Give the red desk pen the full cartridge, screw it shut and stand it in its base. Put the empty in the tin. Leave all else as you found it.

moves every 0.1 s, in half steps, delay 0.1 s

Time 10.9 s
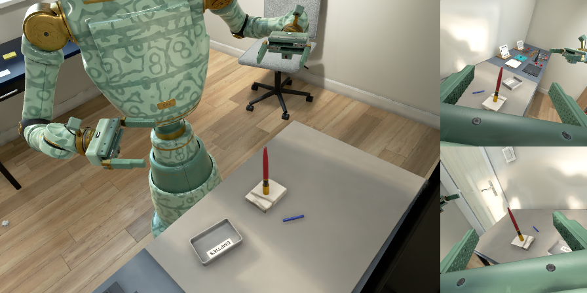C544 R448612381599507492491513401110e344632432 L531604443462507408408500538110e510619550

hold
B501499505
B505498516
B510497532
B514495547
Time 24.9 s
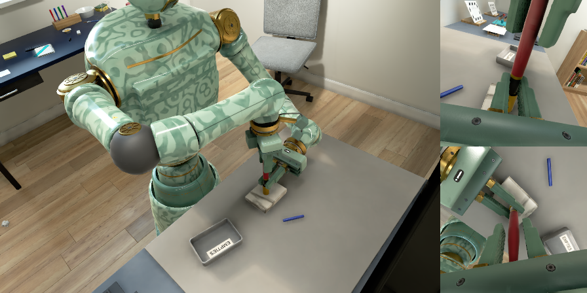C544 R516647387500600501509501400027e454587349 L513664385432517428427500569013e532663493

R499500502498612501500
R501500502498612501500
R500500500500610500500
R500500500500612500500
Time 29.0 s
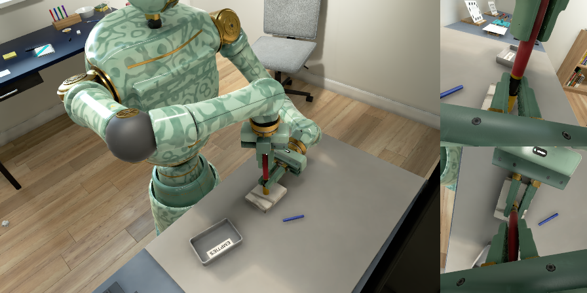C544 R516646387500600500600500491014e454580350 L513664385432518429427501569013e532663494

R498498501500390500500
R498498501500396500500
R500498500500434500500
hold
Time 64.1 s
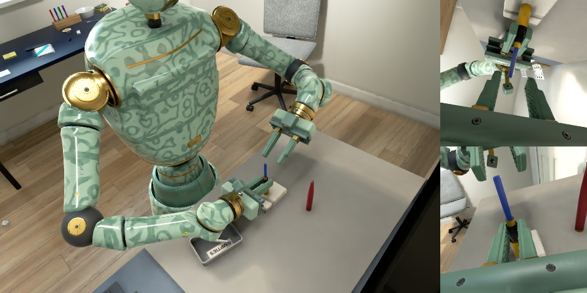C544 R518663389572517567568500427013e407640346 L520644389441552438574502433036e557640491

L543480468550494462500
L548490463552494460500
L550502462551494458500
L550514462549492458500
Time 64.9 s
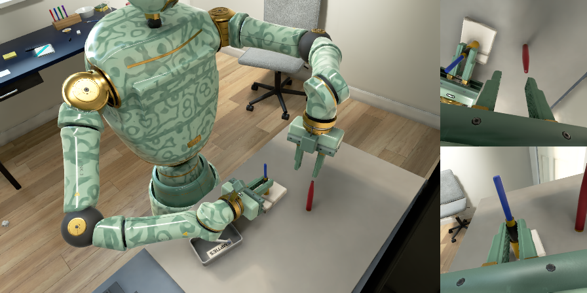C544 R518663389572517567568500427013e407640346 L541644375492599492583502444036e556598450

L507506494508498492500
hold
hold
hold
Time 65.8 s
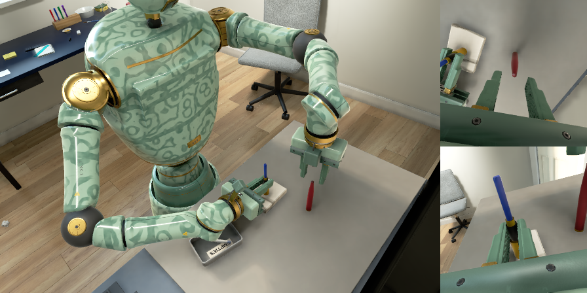C544 R518663389572517567568500427013e407640346 L544647374500600500584500445036e552596445

L502568501
L500566500
L498556501
L498542501
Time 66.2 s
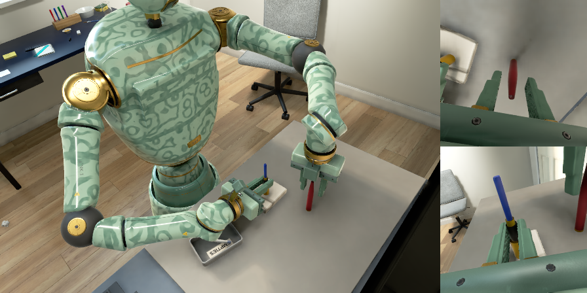C544 R518663389572517567568500427013e407640346 L545661374500600501584501445036e552604445

L498522501
hold
hold
L501498502499500498474
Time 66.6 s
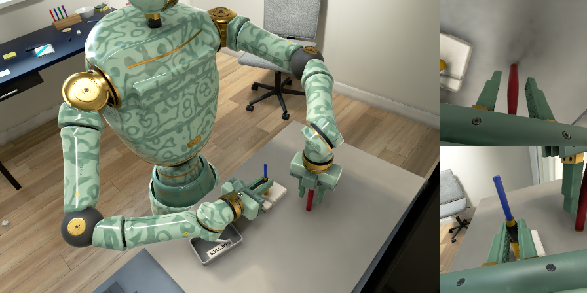C544 R518663389572517567568500427013e407640346 L545667374500600501583501445036e551608445

hold
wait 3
L500498500500500500495
hold
hold
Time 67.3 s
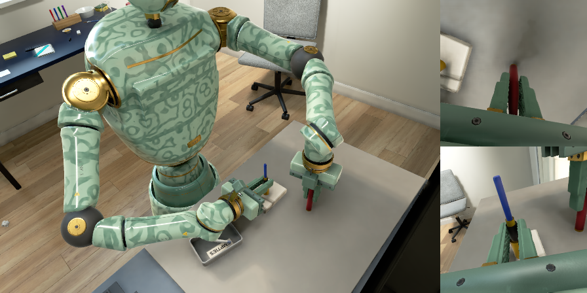C544 R518663389572517567568500427013e407640346 L545667374500600500583500445014e551608445

hold
L498486501
L496470501
L493446504
L487424505
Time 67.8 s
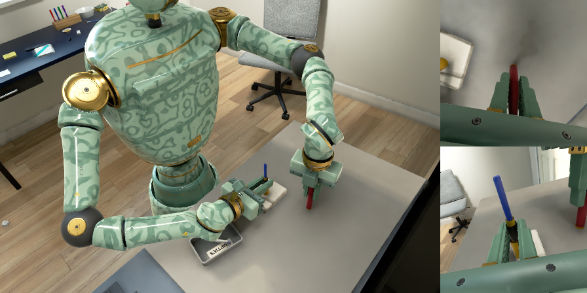C544 R518663389572517567568500427013e407640346 L545664374500600500584500445014e552606445

L472410511
L455406518
L442408523
L433414528
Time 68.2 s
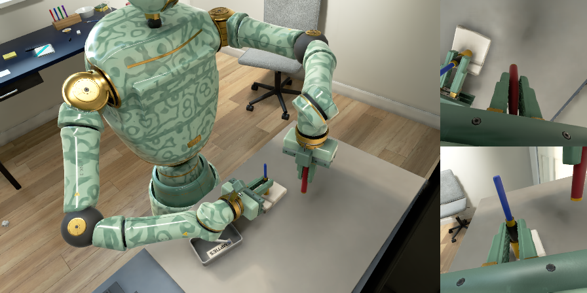C544 R518663389572517567568500427013e407640346 L539646376501600500584499445014e553596447

L422428533
L418442534
L425462530
L440478524
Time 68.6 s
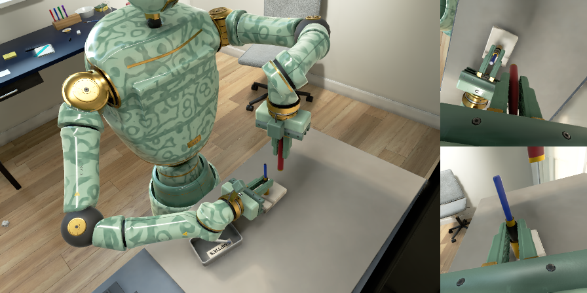C544 R518663389572517567568500427013e407640346 L523631382501600500584499445014e553587447

L462492514
L483498506e496510493
Le499510496
hold
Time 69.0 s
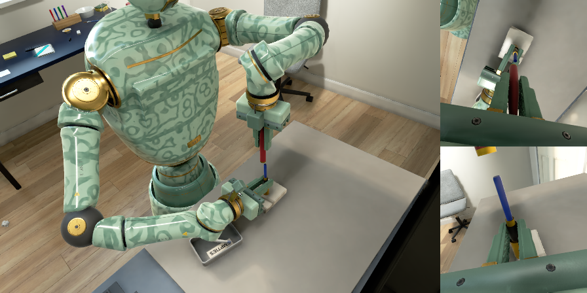C544 R518663389572517567568500427013e407640346 L515628386500600500584500445014e552587446

L498500501
hold
hold
L502502501
L505506505
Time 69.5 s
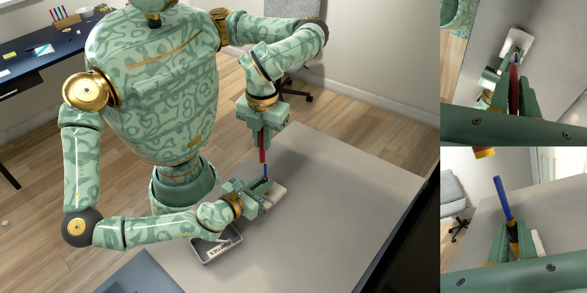C544 R518663389572517567568500427013e407640345 L515628386500600500584500445014e552588445

L508512506
L508518506
L505524505
L501528504
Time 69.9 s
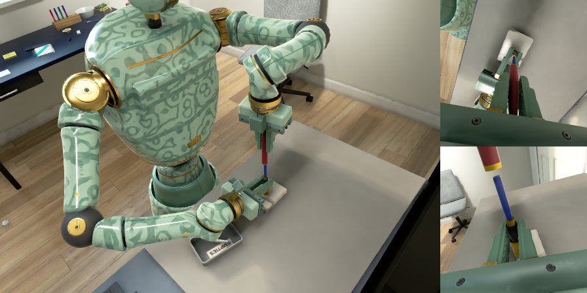C544 R518663389572517567568500427013e407640345 L516632387500600500584500445014e553589447

L500536500
L500544500
L500540500
L498532501
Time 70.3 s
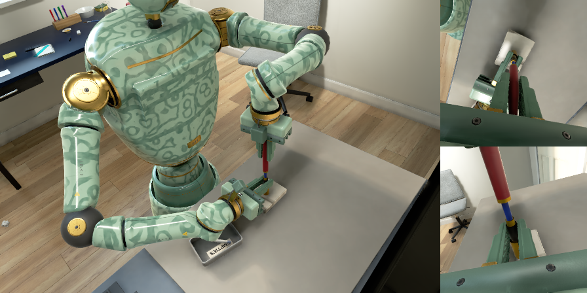C544 R518663389572517567568500427013e407640345 L517640387500600500584500445014e554595447

L498516501
hold
hold
L499502502
L499504502
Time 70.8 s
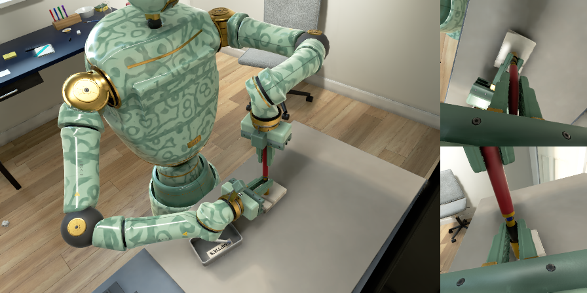C544 R518663389572517567568500427013e407640345 L517643387500600500584500445014e554598447

L499508502
L498510501
L498510501
L498510501
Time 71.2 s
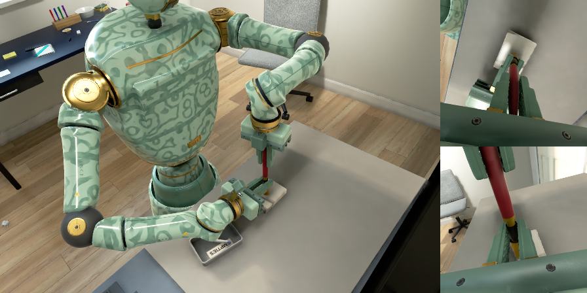C544 R518663389572517567568500427013e407640345 L517645387500600500584500445014e554599448

L501508502
L501504502
hold
R500498500500500500500
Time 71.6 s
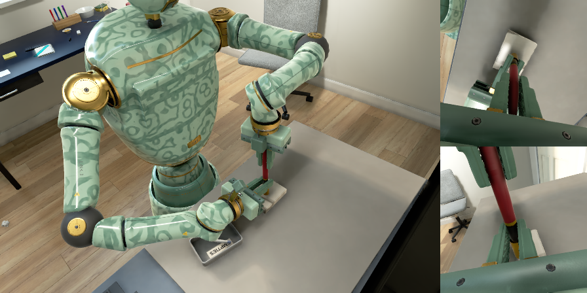C544 R518663389572517567568500427013e407640345 L516646387500600500584500445014e554600448

hold
hold
L500502500500546500500
L498502501500592500500
L498502501500612500500
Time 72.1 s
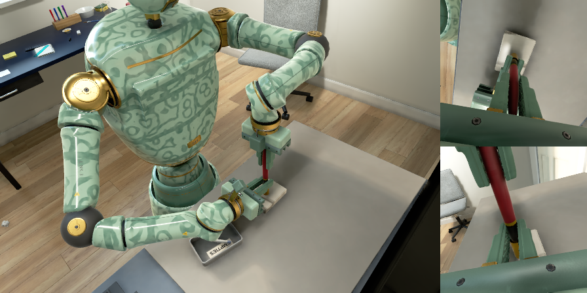C544 R518663389572517567568500427013e407640345 L517646387500600500569500428014e554599448

L499502502500612500500
L499502502498612501500
L499502502498612501500
L499502502499612498500
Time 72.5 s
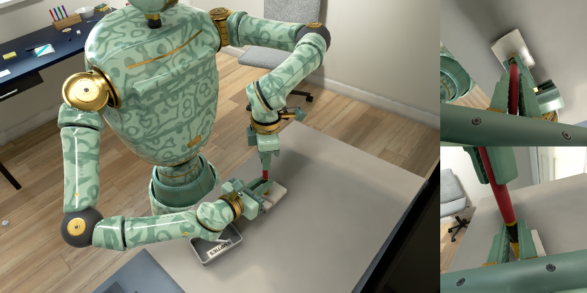C544 R518663389572517567568499427013e407640345 L517646387499600500494500400014e555593448

L499502502499614498500
L499502502498614501500
L499502502498614501500
L499502502498612501500
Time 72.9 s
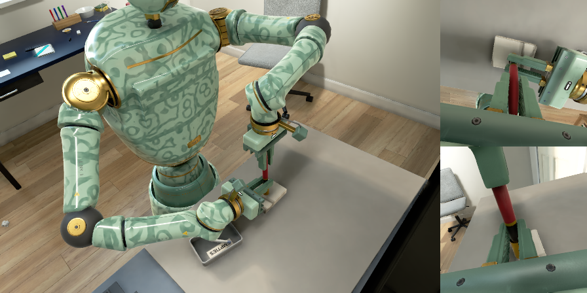C544 R518663389572518567568499427013e407640345 L517646387500600500422500438014e554588448

L499504502500612500500
L499504502500612500500
L499504502498612501500
L499504502498612501500
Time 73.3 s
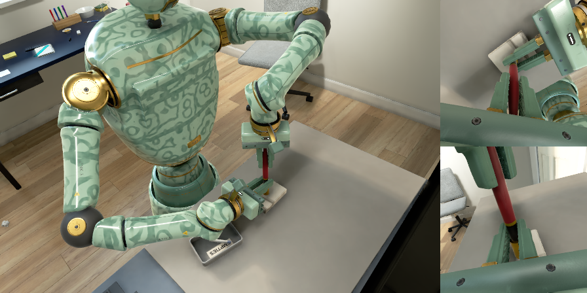C544 R518663389572518567568500427013e408639345 L516646387500600500401500516014e553583448

R498498499 L501504502498614501500
L501504502500612500500
L501504502500610500500
L501504502500612500500
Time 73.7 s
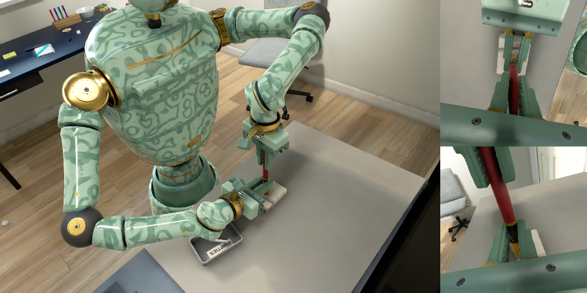C544 R518663389572518567568500427013e408639345 L516646387500600500445500584014e553580448

L501504502500614500500
L501504502498612501500
L500504500498612501500
L500504500500612500500
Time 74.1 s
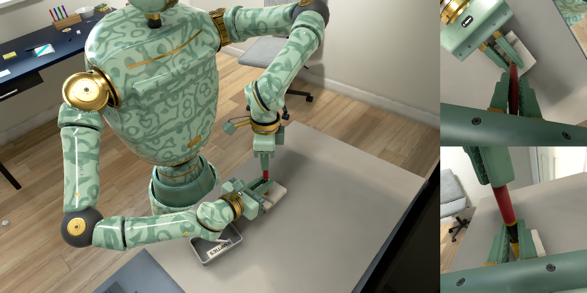C544 R518663389572518567568500426013e407640345 L516647387500600500525500597014e552577448

L500504500500606500500
L500504500500568500500
hold
L500504500500504500500
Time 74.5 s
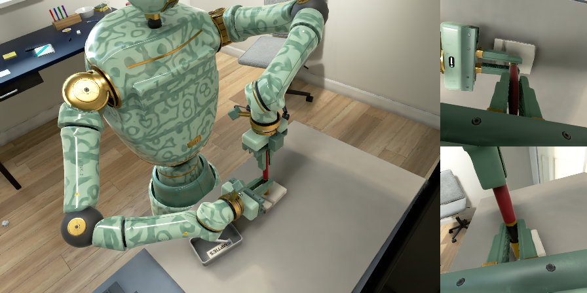C544 R518663389572517567568500426013e407640345 L516647387500600501576500565014e551575448

hold
L500504500500500500513
hold
hold
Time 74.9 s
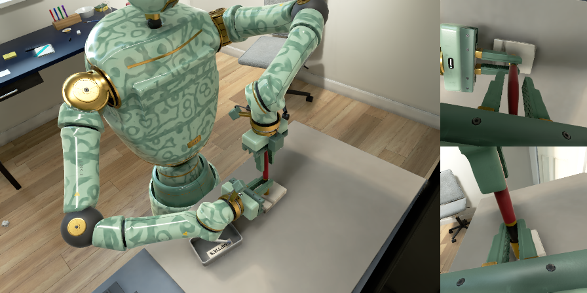C544 R518663389572517567568500426013e407640345 L517647387500600501576500565027e551575448

hold
L498498501498492501500
L498498501500454500500
L498498501502412499500e504512501
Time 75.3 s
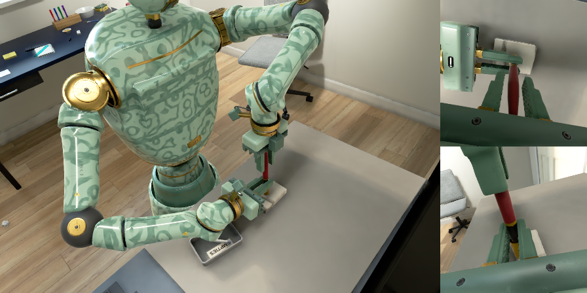C544 R518663389572517567568500427013e407640345 L517647387500600500572500570027e551575448

L500498500502392499500
L500500500499388498500
L499500502500388500500
L499500502500388500500
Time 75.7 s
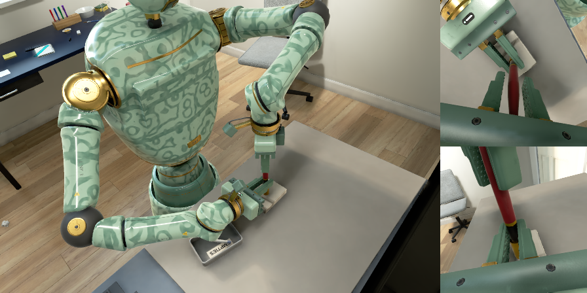C544 R518663389572517567568500427013e407640345 L516647387500600500502500600027e552577448

L500498500502388499500
L500498500502388499500
L500500500502388499500
L499500502500388500500e507522502
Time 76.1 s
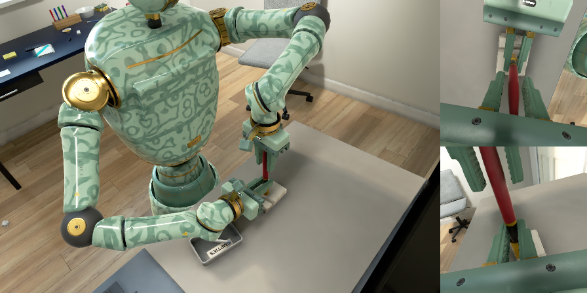C544 R518663389572517567568500427013e407640345 L517647387500600501427500568027e553580448

L498498501500388500500
L498498501502388499500
L500500500502388499500
L498500501502388499500
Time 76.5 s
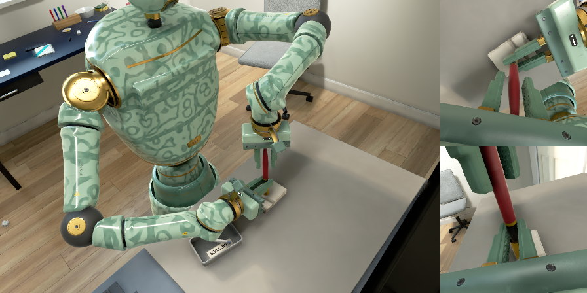C544 R518663389572517567568500427013e407640345 L516647387500600500400500492027e554584448

L501498502501388498500
L500498500501388498500
L498500501500390500500
L498500501500388500500e504530501
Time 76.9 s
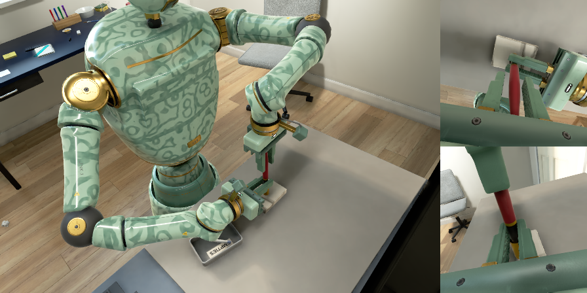C544 R518663389572517567568500427013e407640345 L517647387500600500439500421027e554588448

L501500502502388499500
L500500500502390499500
L500498500502388499500
L498498501502388499500
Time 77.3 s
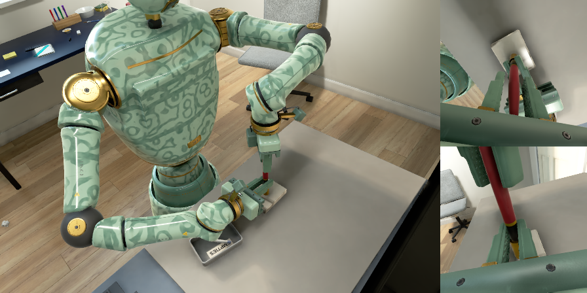C544 R518663389572517567568500427013e407640345 L517647387500600500517500401027e555593448

L498500501502388499500
L498500501500396500500
L500500500500434500500
L501498502500476500500
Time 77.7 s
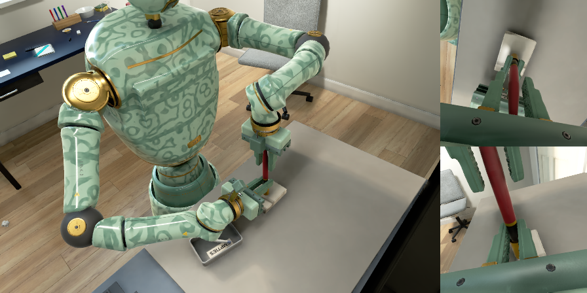C544 R518663389572517567568500427013e407640345 L516647387500600500581500442027e554598448

hold
L498500501500500500483
hold
hold
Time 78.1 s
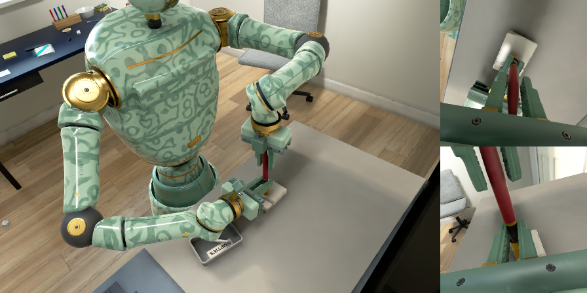C544 R518663389572517567568500426013e407640345 L517647387500600500584500445014e554599448

hold
L499500502500508500500
L499500502500548500495
L498500501500588500500
